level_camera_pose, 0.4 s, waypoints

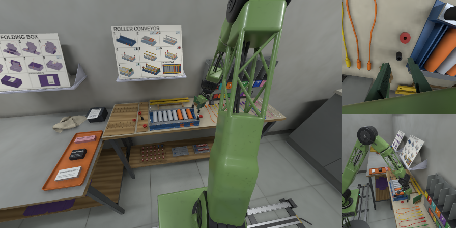R 237 576 726, -10 99 14, -79 1 -62, 43. Base. Camera 627, 0 66 75, 100 0 0
R559644431490599514421501438043 B500500500

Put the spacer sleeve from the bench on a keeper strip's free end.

R558656432490598514421501438032
